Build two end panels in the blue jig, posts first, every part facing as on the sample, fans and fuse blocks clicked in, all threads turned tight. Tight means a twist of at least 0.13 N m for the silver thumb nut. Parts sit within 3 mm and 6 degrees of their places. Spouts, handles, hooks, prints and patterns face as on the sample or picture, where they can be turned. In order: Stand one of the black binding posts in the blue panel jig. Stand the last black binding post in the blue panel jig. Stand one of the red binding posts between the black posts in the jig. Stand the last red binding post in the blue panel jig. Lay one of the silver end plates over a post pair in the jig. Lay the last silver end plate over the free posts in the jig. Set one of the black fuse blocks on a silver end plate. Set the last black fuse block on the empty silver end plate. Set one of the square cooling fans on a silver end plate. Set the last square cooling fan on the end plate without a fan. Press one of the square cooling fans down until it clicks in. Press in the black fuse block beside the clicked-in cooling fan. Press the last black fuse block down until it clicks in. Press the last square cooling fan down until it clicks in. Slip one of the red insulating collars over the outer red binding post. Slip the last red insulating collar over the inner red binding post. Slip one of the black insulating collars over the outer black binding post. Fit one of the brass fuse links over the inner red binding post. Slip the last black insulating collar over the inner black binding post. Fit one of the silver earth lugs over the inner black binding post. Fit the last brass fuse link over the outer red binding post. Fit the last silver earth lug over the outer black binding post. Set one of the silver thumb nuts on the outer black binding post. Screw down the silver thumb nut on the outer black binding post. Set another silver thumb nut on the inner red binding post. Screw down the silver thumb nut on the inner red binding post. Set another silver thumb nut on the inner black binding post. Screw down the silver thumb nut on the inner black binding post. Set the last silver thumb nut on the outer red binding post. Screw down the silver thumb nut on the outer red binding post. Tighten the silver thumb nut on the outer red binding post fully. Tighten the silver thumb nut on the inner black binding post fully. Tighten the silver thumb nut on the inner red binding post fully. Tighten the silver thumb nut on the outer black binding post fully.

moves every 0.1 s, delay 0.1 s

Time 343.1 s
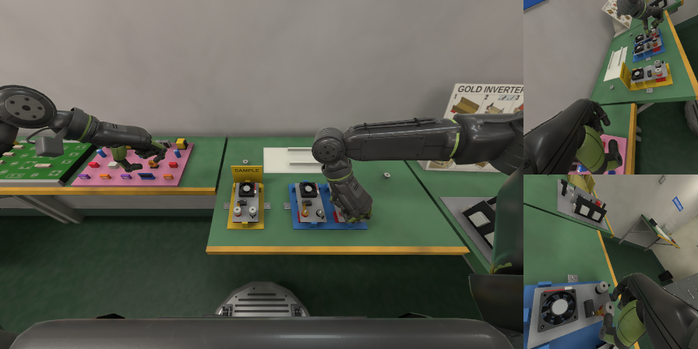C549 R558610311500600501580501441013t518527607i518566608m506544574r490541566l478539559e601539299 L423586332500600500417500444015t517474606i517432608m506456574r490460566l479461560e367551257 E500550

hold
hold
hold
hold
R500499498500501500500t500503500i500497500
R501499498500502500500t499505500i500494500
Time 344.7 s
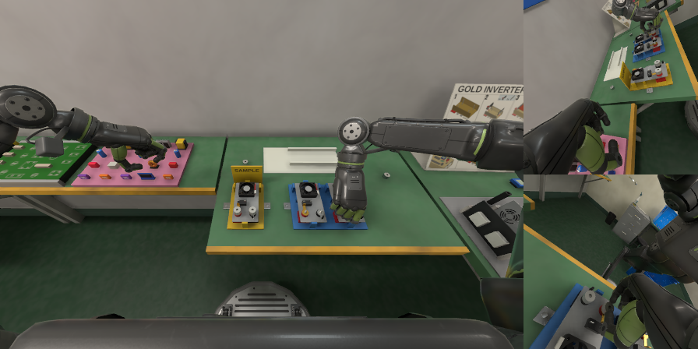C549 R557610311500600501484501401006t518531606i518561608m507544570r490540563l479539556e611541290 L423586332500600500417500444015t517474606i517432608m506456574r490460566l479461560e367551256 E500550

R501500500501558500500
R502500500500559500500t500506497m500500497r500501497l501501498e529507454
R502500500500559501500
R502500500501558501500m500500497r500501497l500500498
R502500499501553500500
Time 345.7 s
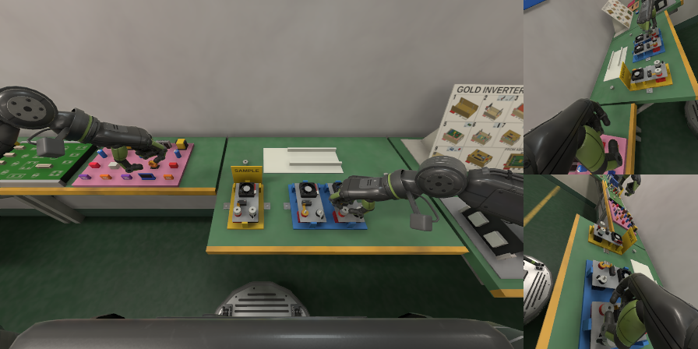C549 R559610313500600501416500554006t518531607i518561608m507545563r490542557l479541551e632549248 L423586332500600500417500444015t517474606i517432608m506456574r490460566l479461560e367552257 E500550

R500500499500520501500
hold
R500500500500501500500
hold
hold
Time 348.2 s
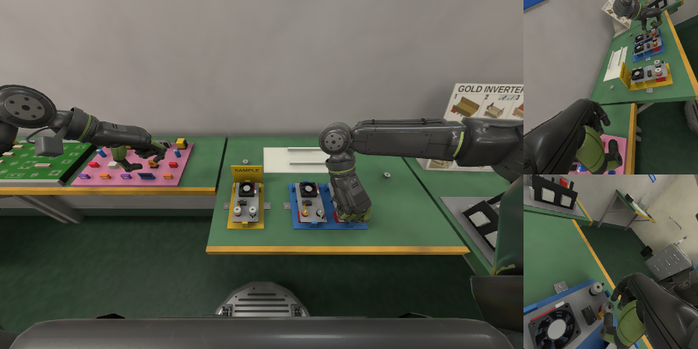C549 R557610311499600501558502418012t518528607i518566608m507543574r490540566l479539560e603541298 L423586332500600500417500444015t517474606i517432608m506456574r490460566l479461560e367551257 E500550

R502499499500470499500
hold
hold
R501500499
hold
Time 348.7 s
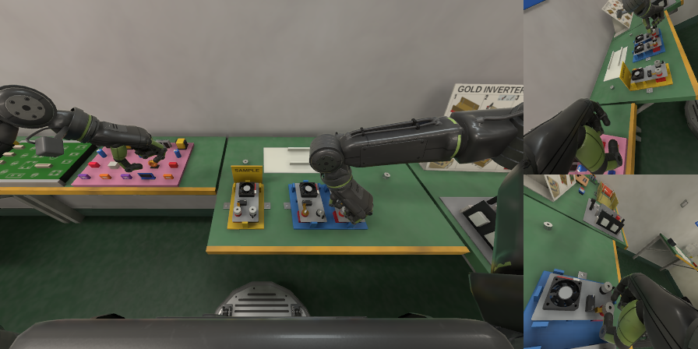C549 R558610311500600501589501455012t518528607i518566608m507543574r490540566l479539560e599536300 L423586332500600500417500444015t517474606i517432608m506456574r490460566l479461560e367551257 E500550

hold
hold
R501500498
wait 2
Rt500502499i500498500
R500499499500501501500t500505499i500495500
R500499499500502501500t500505500
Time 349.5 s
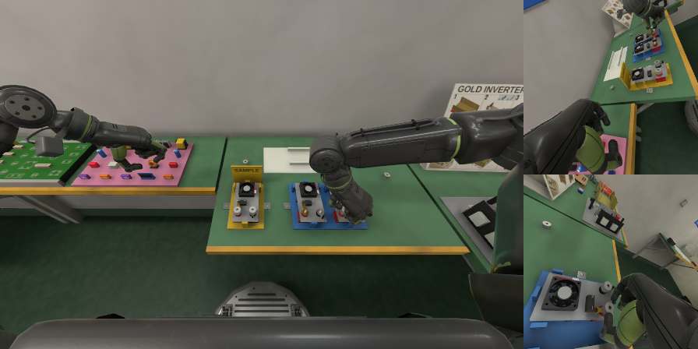C549 R558610310500600501589501454011t518528607i518566608m507543574r490540566l479539560e599537300 L423586332500600500417500444015t517474606i517432608m506456574r490460566l479461560e367551257 E500550

R501500500500506500500i500495500
R501500500500526500500t500498500i500499500e501500499
R500500500500547500500t500500499i500498499r500500499l500500499
R500500500500557500500t501502498i501497498m500500498r500500497l501501498
R500500500500559501500i501496499m500500497l501500497e520507485
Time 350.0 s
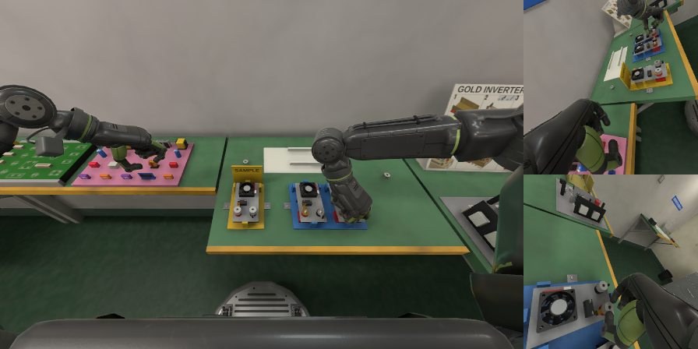C549 R558610311500600501566501425007t517531606i518561608m507543574r490540566l479539559e601537299 L423586332500600500417500444015t517474606i517432608m506456574r490460566l479461560e367551257 E500550

R500500500500560501500t501504499i501496499m500500497r500500497l501500497
R501500500500559500500t500504499i501495498m500500497r500500497
R501500500500559500500t500505498i501494497m500500497r500500497l500500498e530505469
R502500500501559501500i501493497m500500497r500500497l500500498
R502500500501559501500e532506456
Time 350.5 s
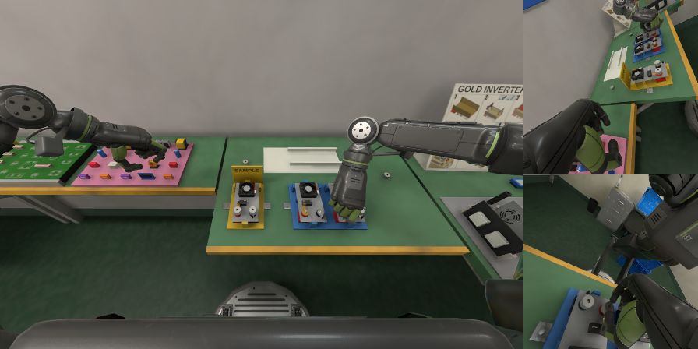C549 R557610312501600501462501407006t518531606i518561608m507543569r490540561l479539556e614541287 L423586332500600500417500444015t517474606i517432608m506456574r490460566l479461560e367551256 E500550

R502500499500560501500t500506497m500500497r500501498l501501498
R502500499500560500500e526506450
R502500499501558500500
R502500499501552500500m500501498r500501498l500501498
R502500498501547501500
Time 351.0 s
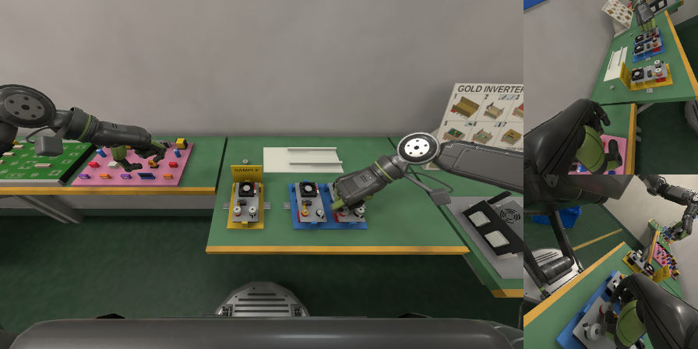C549 R558610313501600501400501492006t518532606i518561608m507543566r490541558l479540553e628544262 L423585332500600500417500444015t517474606i517432608m506456574r490460566l479461560e367551257 E500550

R501500498501543501500
R500500498501540500500m500501498r499501499l499501499
R500500498500538499500
R500500498501533500500
R500500498501520500500
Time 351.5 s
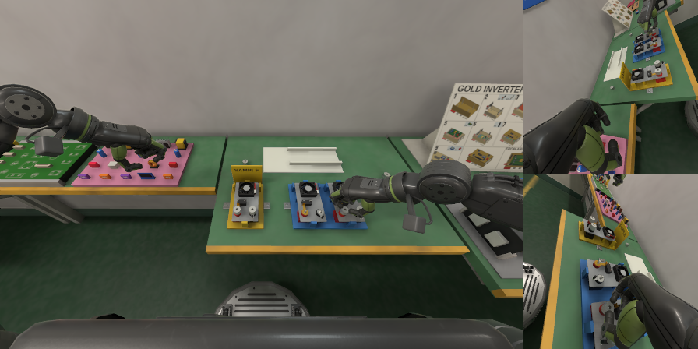C549 R559610313500600500425500566007t517532606i518561608m507545563r490542556l478542551e632549247 L423585332500600500417500444015t517474606i517432608m506456574r490460566l479461560e367551257 E500550

hold
hold
Rr500501499
Rt500503499i500497499r500501500
Rt500499500i500501500r500499500
R500499499t500497500i500502500r500499500
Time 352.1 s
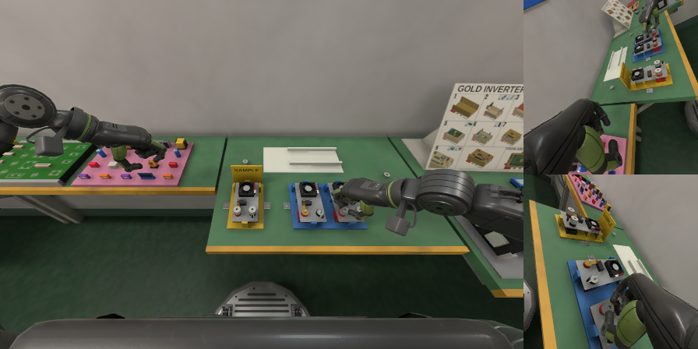C549 R559610312500600501437499578007t517532606i518562608m507545562r490543556l478542551e632550245 L423585332500600500417500444015t517474606i517432608m506456574r490460566l479461560e367551257 E500550

Rt500495501i500505500
Rt500494501i499508500m500499503r500499502l501499502
Rt500496500i499506500m500499506r500499506l500499503
Rl501498506
Rm500500506l500499504
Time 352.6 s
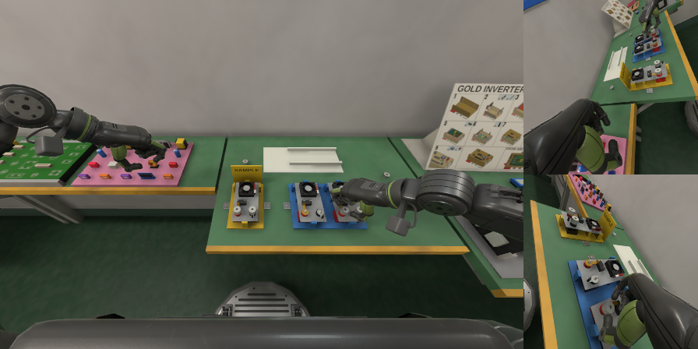C549 R559610312500600501437499578016t517525607i517569608m507544567r490540560l478541553e632550245 L423585332500600500417500444015t517474606i517432608m506456574r490460566l479461560e367551257 E500550

Rm500500506r500500502l500500503
Ri500499500r500500502l500500502
R503495502500499500500r500500502
R508488506500498500500m500500501r500500502
R520487515500494500500r500500502l501500501
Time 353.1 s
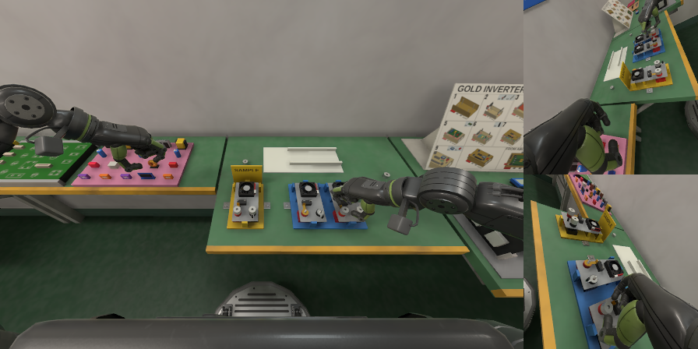C549 R560608313500600501436499577016t517525607i517569608m507544573r490541564l478540558e632550245 L423585332500600500417500444015t517474606i517432608m506456574r490460566l479461560e367551257 E500550

R535493526500489500500r500500502l501500501
R545498534500486500500
R548502537500484500500
R549504537500484500500l500499501
R549504538501484500500
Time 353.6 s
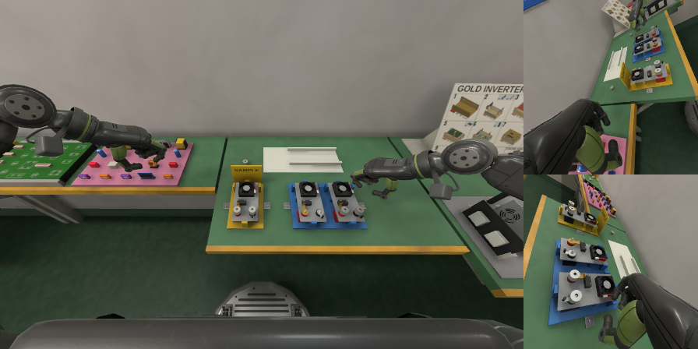C549 R580606328499600501421499561016t517525607i517569608m507544574r490540566l479540559e632549247 L423585332500600500417500444015t517474606i517432608m506456574r490460566l479461560e366551257 E500550

R549504537501484500500e491491536
R549505537501483499500
R547506536501485499500
R541508531500487499500
R532509524501490499500
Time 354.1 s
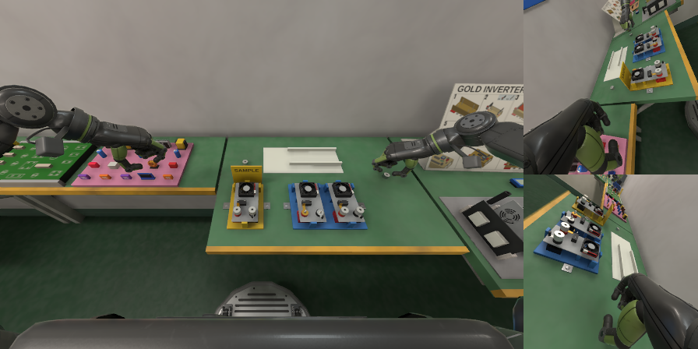C549 R606610347499600501407499536016t517525607i517569608m507544574r490540566l478539560e626546267 L423586332500600500417500444015t517474606i517432608m506456574r490460566l479461560e366551257 E500550

R520510514501494499500
R511509506501497499500
R505504502
hold
hold
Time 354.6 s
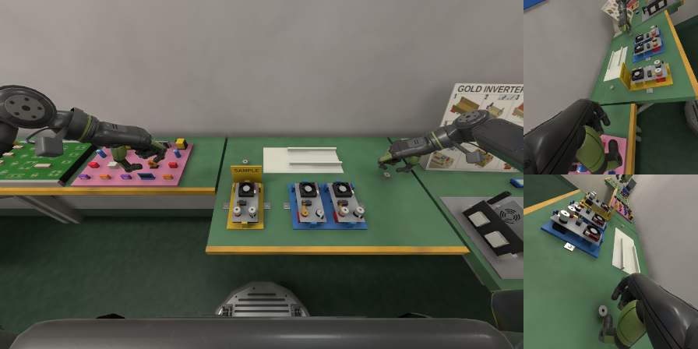C549 R614614353500600502404499528016t517525607i517569608m507544574r490540566l478539560e620550280 L423586332500600500417500444015t517474606i517432608m506456574r490460566l479461560e366551257 E500550

hold
hold
hold
R500498500
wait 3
R500507499
R500515499499499500500
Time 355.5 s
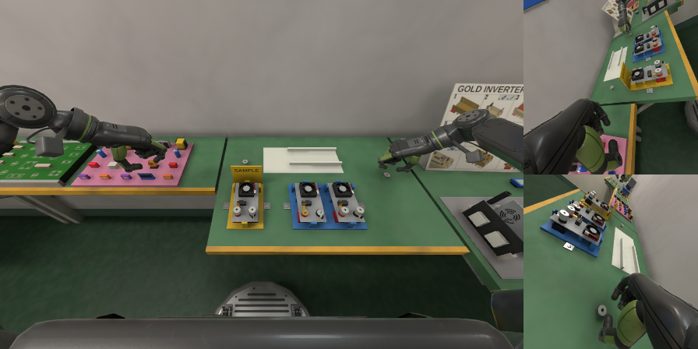C549 R614614353500600502404500528016t517525607i517569608m507544574r490540566l478539560e619550280 L423586332500600500417500444015t517474606i517432608m506456574r490460566l479461560e366551257 E500550

R499517499
R499512499500500500500
R500505499
hold
hold
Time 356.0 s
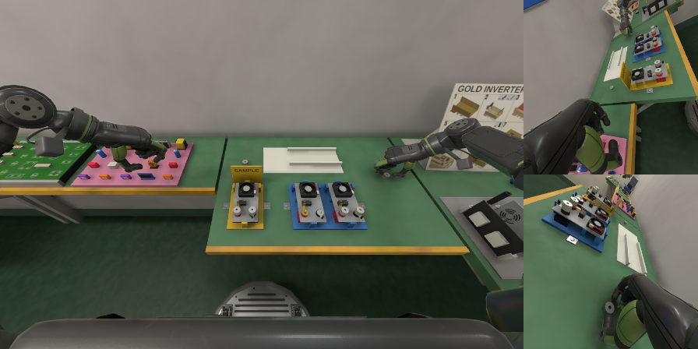C550 R614621353500600501404500528016t517525607i517569608m507544574r490540566l478539560e618553281 L423586332500600500417500444015t517474606i517432608m506456574r490460566l479461560e366551256 E500550

hold
Rt500505500i500495500
hold
Ri501495500
Rt500502500i501494500
hold
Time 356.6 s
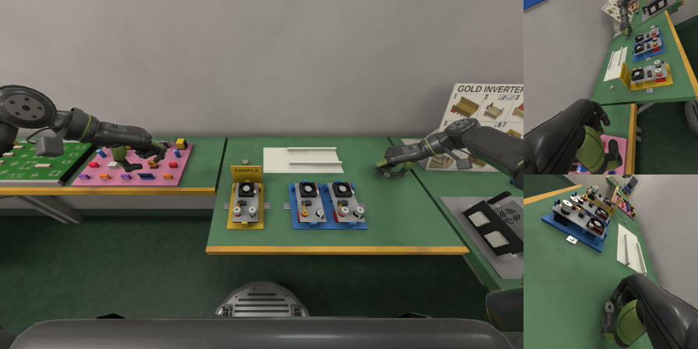C549 R614621353500600501404500528009t517529607i518564608m507544574r490540566l478539560e618553281 L423586332500600500417500444015t517474606i517432608m506456574r490460566l479461560e366551257 E500550

Rt500502500i500495500
Rt500499499i500499499
Rt500501498i500497498r500500499l501500499
Rt500504498i501495497m500500497r500500497l501500497
Rt501506498i501494497
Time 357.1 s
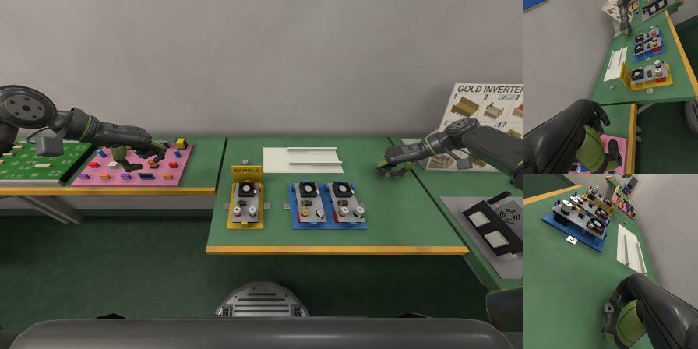C549 R614621353500600501404500528007t517530606i518560608m507544574r490540565l479539559e618553281 L423586332500600500417500444015t517474606i517432608m506456574r490460566l479461560e366551257 E500550

Rm500500497r500500497
Rt500506497i501492497m500500497r500500497l501501497
Rm500500497
Ri502492496m500500497r500500497
R500500499m500500497r500501497l500500498
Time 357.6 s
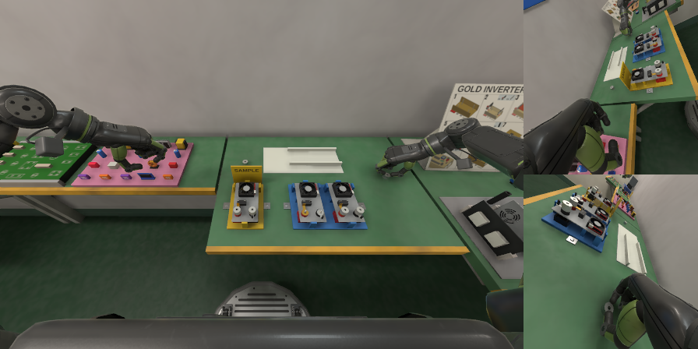C549 R614621353500600501404500528006t518531607i518560609m507544569r490540561l479540555e618553281 L423586332500600500417500444015t517474606i517432608m506456574r490460566l479461560e366551257 E500550

hold
Ri501492496m500500497r500501497l500500498
R500497499
R500493499
R496486497500496500500m500501498r500501499l500501499
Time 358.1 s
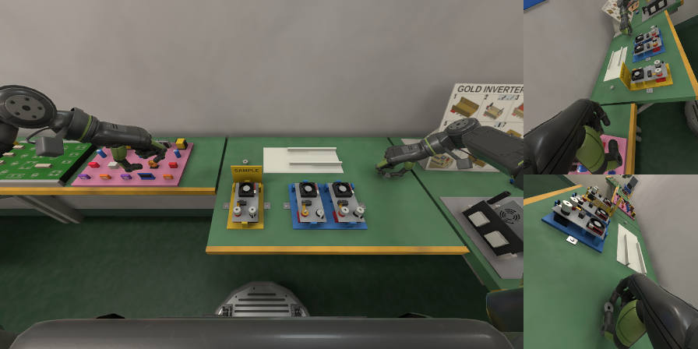C549 R614621353500600501404500528006t518531607i518560609m507544565r490541557l479540552e618553281 L423586332500600500417500444015t517474606i517432608m506456574r490460566l479461560e366551257 E500550

R491481493500489500500
R483480489500481500500
R476484485500473500500t499506496r499501499l500501499
R472488483500467500500
R471492482500466500500
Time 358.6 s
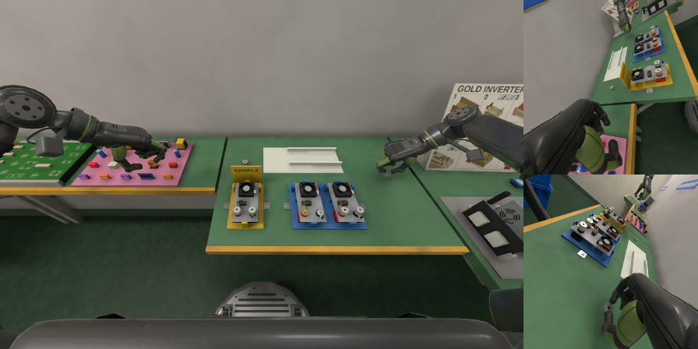C549 R607613349500600501400500501007t518531607i518560609m507545563r490542556l478541551e618550281 L423586332500600500417500444015t517474606i517432608m506456574r490460566l479461560e366551257 E500550

R470493482500466500500e493494509
R470494482500465500500e492493510
R471494481499465500500e491494511
R471494481499466500500e491494511
R471495482500466500500e491493510
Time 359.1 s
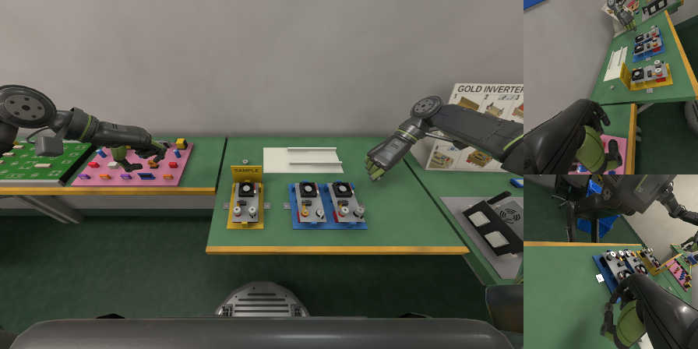C549 R591609340500600501420501441007t518531607i518560609m507545563r490543556l478542551e615547286 L423586332500600500417500444015t517474606i517432608m506456574r490460566l479461560e366551257 E500550

R471495482500466501500
R471495482499466500500
R471494482499466500500
R471494482500466500500
R472494481500467500500e487493512
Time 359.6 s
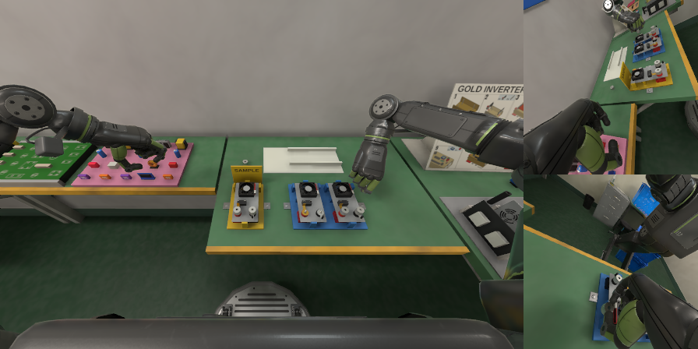C549 R575607331500600501472501404007t518531607i518560609m507545563r490543556l478542551e610544291 L423586332500600500417500444015t517474606i517432608m506456574r490460566l479461560e367551257 E500550

R472495481500466500500e485492513
R472494482500466500500e483493514
R471495482500466500500e480492515
R471495482500466500500e478483514
R472495481499466500500e476483514
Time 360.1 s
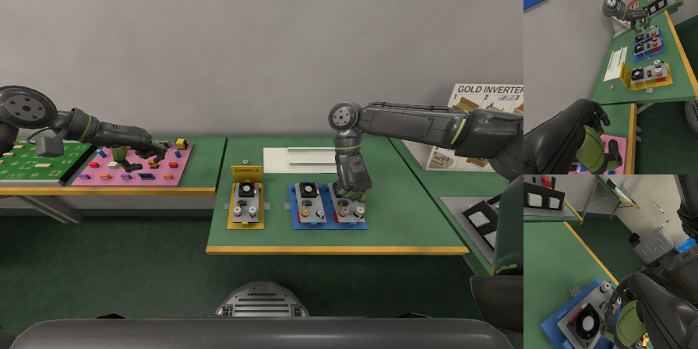C549 R559605321500600502534502406007t518531607i518560609m507545563r490543556l478542551e602540298 L423586332500600500417500444015t517474606i517432608m506456574r490460566l479461560e367551256 E500550

R472495481499467500500e475488514
R473497482500468501500e474489513
R476500484500470501500e472484511
R482504488500478500500e476489509
R489507492500487500500
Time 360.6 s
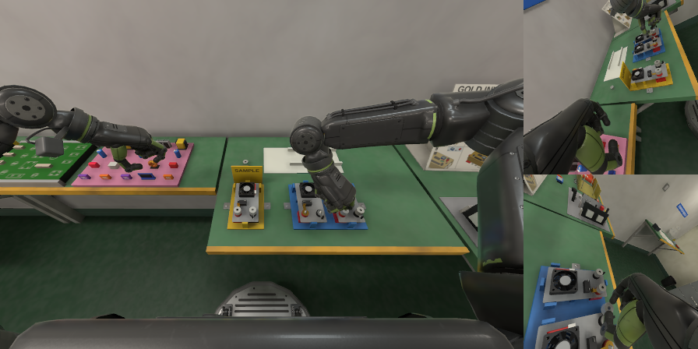C549 R544604312499600501582501443007t518531607i518560609m507545563r490543556l478542551e589532305 L423586332500600500417500444015t517474606i517432608m506456574r490460566l479461560e367551257 E500550

R495506496499493501500
R500503498
R501500499500500500500
hold
hold
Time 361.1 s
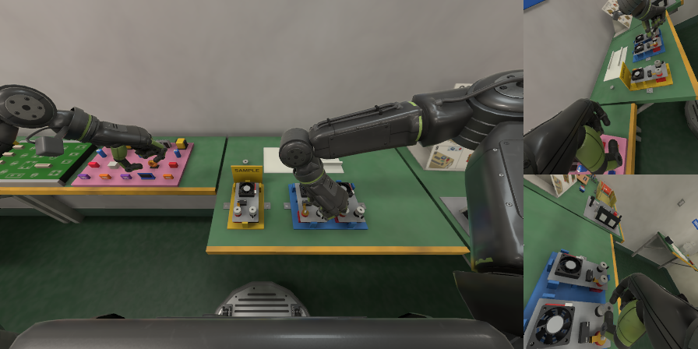C549 R541606310499600501589501455007t518531607i518560609m507545563r490543556l478542551e584532307 L423586332500600500417500444015t517474606i517432608m506456574r490460566l479461560e367551257 E500550

R501500499
R502502500
R502503500
R501504500
R501505499501500500500
